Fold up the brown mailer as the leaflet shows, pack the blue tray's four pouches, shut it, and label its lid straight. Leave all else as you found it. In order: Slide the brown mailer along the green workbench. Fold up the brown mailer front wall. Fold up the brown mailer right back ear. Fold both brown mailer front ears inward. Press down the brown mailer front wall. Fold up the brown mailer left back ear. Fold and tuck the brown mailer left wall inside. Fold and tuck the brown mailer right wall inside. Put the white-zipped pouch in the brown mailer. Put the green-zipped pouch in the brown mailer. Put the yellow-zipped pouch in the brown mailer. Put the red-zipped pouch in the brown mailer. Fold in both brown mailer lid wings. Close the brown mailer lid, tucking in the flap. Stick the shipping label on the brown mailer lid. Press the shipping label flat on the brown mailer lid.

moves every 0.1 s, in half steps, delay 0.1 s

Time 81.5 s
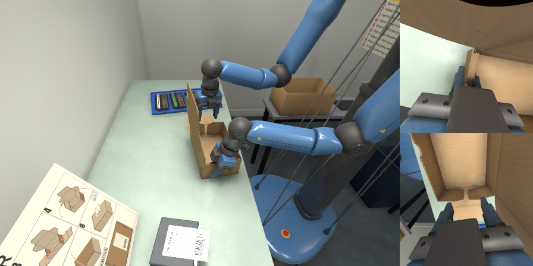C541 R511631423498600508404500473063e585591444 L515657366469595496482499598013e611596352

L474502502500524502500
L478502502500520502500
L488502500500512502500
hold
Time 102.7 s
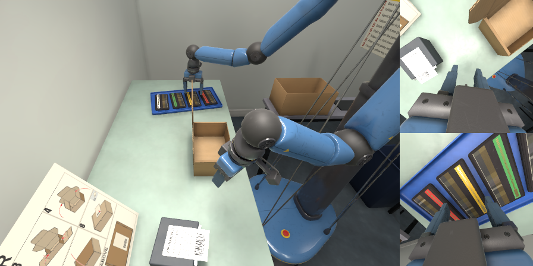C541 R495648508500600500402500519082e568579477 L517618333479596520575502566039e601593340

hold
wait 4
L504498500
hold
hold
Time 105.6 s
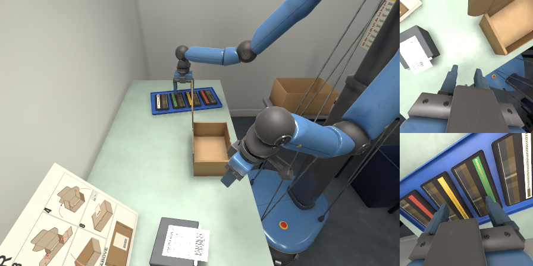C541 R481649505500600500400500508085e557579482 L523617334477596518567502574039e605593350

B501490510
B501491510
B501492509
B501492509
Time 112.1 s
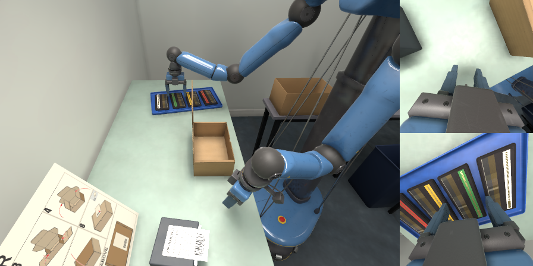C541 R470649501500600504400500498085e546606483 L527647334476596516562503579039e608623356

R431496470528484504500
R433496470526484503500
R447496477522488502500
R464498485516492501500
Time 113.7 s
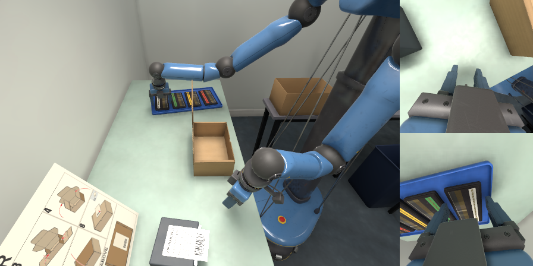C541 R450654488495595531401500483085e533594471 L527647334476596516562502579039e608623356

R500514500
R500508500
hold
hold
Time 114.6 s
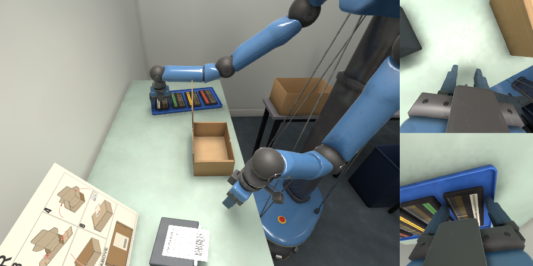C541 R450658488495595531401500483085e533593471 L527647334476596516562502579039e608623356

hold
hold
R500500500500500500495
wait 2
R500496500
R502484500
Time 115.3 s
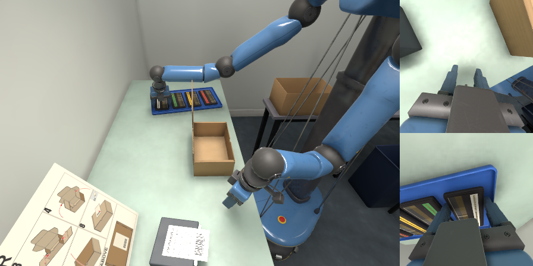C541 R450658488495595531401500483078e533593471 L527647334476596516562502579039e608623356

R506470501
R525470505500498500500
R549478510500496500500
R568488516500496500500
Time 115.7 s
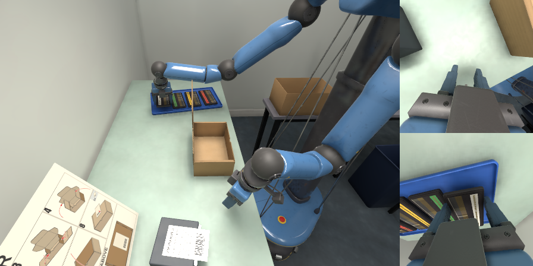C541 R454652489494595530402500482078e536597472 L527648334476596516562502579039e608623356

R576496517500496500500
R570502516500496498500
R558504514500496498500
R537512509
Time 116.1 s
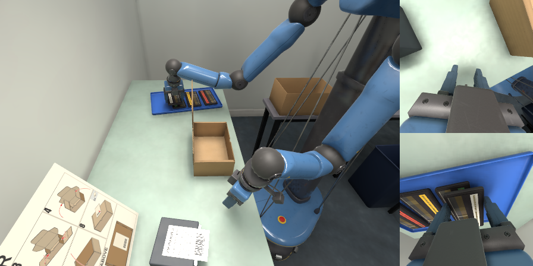C541 R469652492493595530402500478078e550610473 L527647334476596516562502579039e608623356

R518520504500498500510
R506514501500500500507
hold
hold
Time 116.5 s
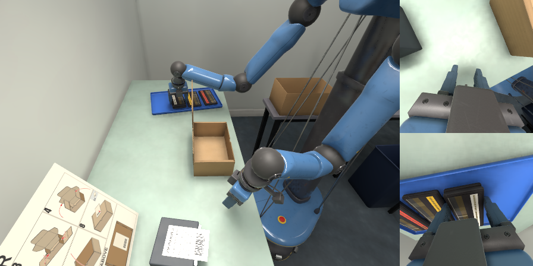C541 R473655493493595530403500478078e556614474 L527647334476596516562502579039e608623356

hold
hold
hold
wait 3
R495498513
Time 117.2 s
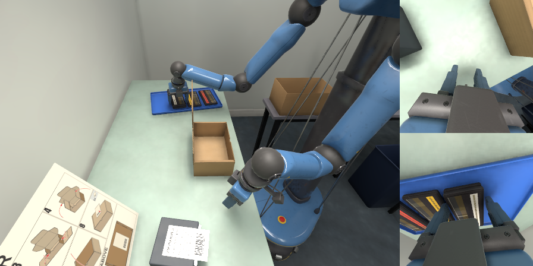C541 R473655493493595530403500478085e556614474 L527647334476596516562502579039e608623356

R493500525
R491500535
R490500539
R491500535
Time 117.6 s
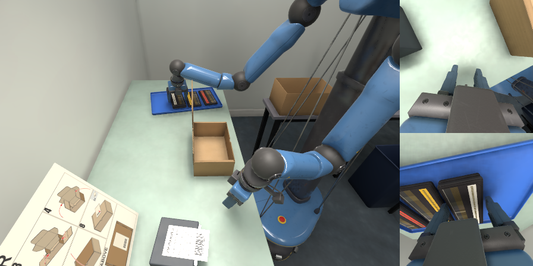C541 R471655499493595530403500478085e554613476 L527647334476596516562502579039e608623356

R493500527
R497506516
R499512504
R500514500
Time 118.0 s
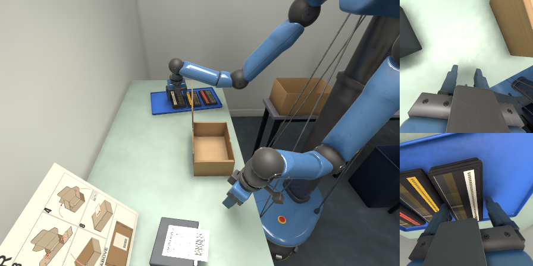C541 R470655504493595530403500478085e552611478 L527647334476596516562502579039e608623356

R502518500
R502520500500498500488
hold
hold
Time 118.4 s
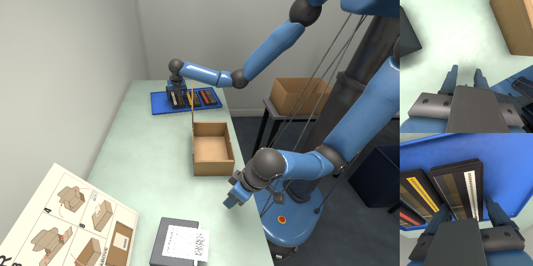C541 R470656504494595530403501477084e552611478 L527647334475596516562503579039e608623356

hold
R498518500
hold
R498518500499500504493
R498518500499500504504
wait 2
R498510500
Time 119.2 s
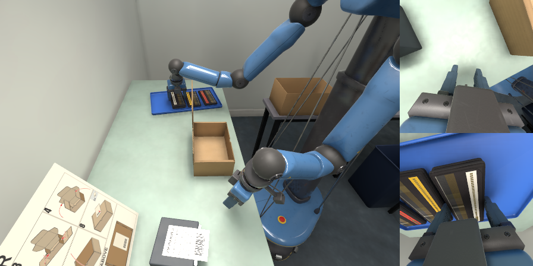C541 R470656504494595531403501477077e552611478 L527647334475596516562503579039e608623356

R500498500
R500480500
R502460500
R502452498
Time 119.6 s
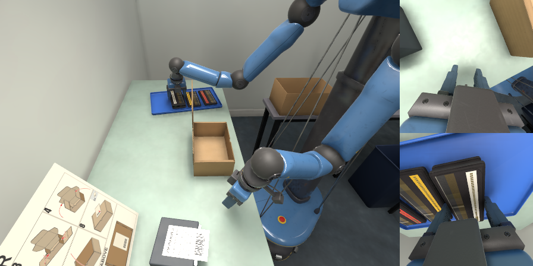C541 R470653504493595530403500477077e553612478 L527648334476596516562502579039e608623356

R502460498
R500474500
hold
hold
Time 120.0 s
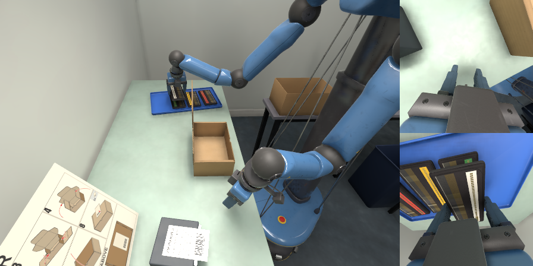C541 R470645504493595530403500477077e551611478 L527647334475596516562503579039e608623356

hold
hold
hold
hold
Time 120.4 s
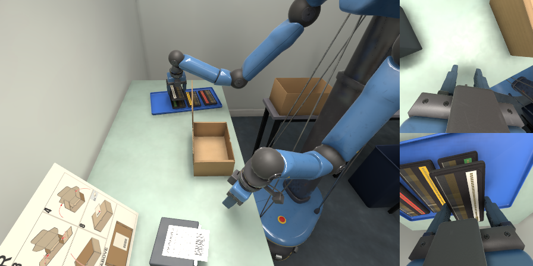C541 R470645504493595530403500477077e551611478 L527647334476596516562502579039e608623356

R502498500
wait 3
R500510500
R500524500
R498534500
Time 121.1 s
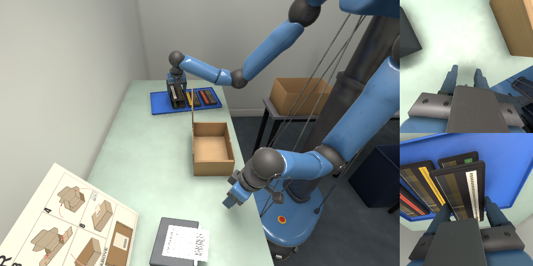C541 R470647504493595530403500477077e552611478 L527647334476596516562502579039e608623356

R498536500
R500532500
R500526500
R502520498
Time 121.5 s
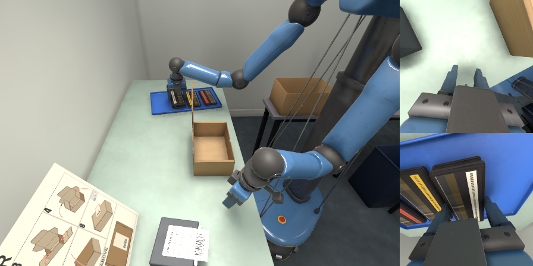C541 R470655504493595530403500477077e553612478 L527647334476596516562502579039e608623356

R500514500500500500510
R500514500498500500508
R502514500
hold
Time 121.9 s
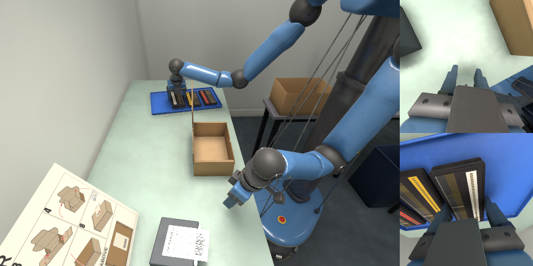C541 R470655504493595530403501477079e552611478 L527647334475596516562503579039e608623356

R502514500
hold
hold
hold
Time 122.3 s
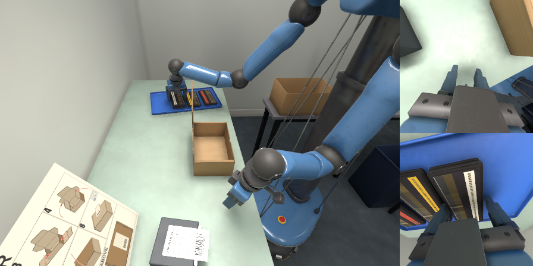C541 R470656504494595530403501477085e552611478 L527647334475596516562502579039e608623356

R502514500498500502500
R502516500488500500500
R502518500478500498500
R502518500472502496500
R502520500471502494500
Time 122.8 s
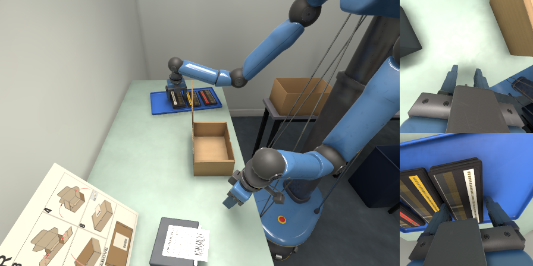C541 R470656504495597523403501477085e551610480 L527647334475596516562503579039e608623356

R502520500473500495500
R502520500474500497488
hold
R502516500496500501500
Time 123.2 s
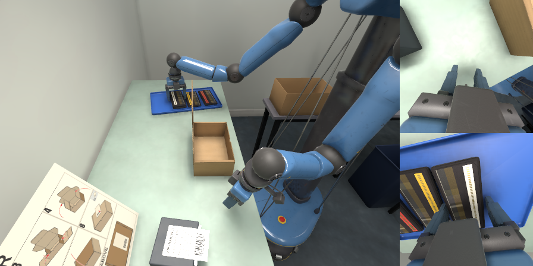C541 R470657504501600502403501478085e547606485 L527647334475596516562503579039e608623356

hold
R498516500
R498516500497500504492
hold
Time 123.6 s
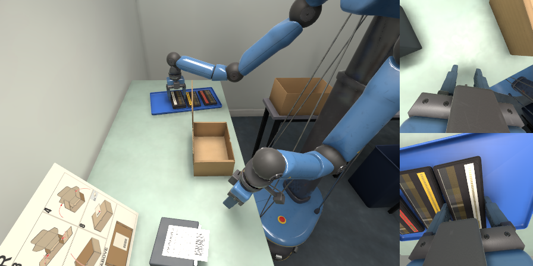C541 R470657504502600501403502478078e547606486 L527647334475596516562503579039e608623356

hold
R498516500499500504504
hold
R498514500
R498504500
R500490500
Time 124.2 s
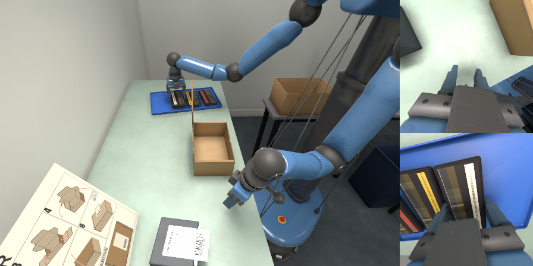C541 R470657504501600501403501478077e547606486 L527647334475596516562503579039e608623356

R500468500
R502452500
R502454500
R502466498
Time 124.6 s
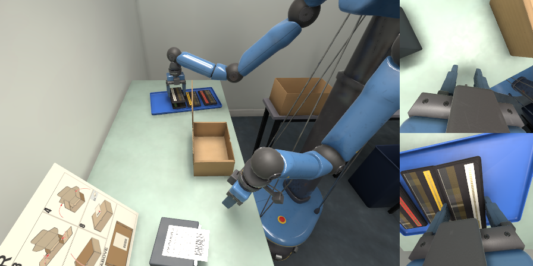C541 R470649504500600500403500478078e547606486 L527647334476596516562502579039e607623356

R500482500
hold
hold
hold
